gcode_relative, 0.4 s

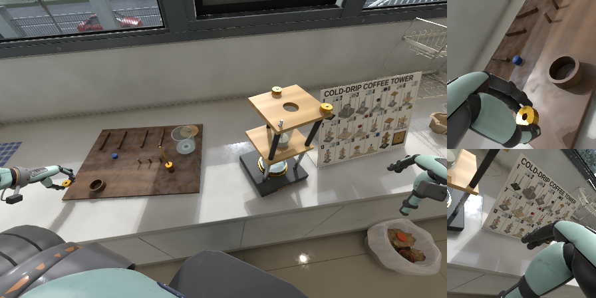R 398 -225 1054, 0 0 -100, 100 0 0, 81, tips 13 -10 103, 18 89 104, 3 90 105. L 178 699 842, 0 0 -100, -100 2 0, 21, tips 13 -23 104, 21 -56 105, 5 -57 105. Base. Head 22 45. Camera 120 32 1383, 58 27 -77, 37 -93 -4

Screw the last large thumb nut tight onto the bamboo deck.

T2 G91 G1 X52.4 Y-67.2 Z36.3 A0.0 B0.1 C-10.7 S6.0
